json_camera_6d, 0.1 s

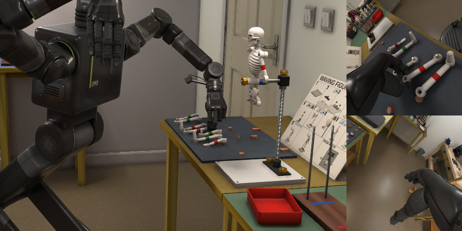R -130 -126 1215, -3 97 25, 9 26 -96, 96, tips 15 -12 123, 21 106 124, 4 106 125, -13 107 122, -28 104 102. L 147 44 2190, -3 97 25, -7 -25 97, 13, tips 15 -33 124, 24 -60 125, 6 -61 125, -10 -40 59, -21 -40 53. Base. Camera 617, 3 -97 -25
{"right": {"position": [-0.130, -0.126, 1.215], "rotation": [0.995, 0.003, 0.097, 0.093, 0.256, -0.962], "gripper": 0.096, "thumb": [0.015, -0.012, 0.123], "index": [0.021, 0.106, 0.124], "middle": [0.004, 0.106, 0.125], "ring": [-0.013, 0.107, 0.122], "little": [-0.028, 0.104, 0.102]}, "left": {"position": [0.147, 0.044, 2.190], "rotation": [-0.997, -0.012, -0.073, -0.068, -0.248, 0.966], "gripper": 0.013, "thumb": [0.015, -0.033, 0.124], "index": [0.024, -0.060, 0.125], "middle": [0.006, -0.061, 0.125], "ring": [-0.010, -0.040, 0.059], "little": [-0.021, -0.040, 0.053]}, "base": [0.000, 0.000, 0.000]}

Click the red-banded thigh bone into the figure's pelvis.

{"right": {"position": [-0.129, -0.126, 1.215], "rotation": [0.995, 0.003, 0.097, 0.093, 0.257, -0.962], "gripper": 0.096, "thumb": [0.015, -0.012, 0.123], "index": [0.021, 0.106, 0.124], "middle": [0.004, 0.106, 0.125], "ring": [-0.013, 0.107, 0.122], "little": [-0.028, 0.104, 0.102]}, "left": {"position": [0.148, 0.035, 2.187], "rotation": [-0.997, -0.013, -0.073, -0.068, -0.248, 0.966], "gripper": 0.000, "thumb": [0.017, -0.049, 0.119], "index": [0.023, -0.053, 0.123], "middle": [0.005, -0.054, 0.122], "ring": [-0.010, -0.041, 0.057], "little": [-0.021, -0.041, 0.052]}, "base": [0.000, 0.000, 0.000]}
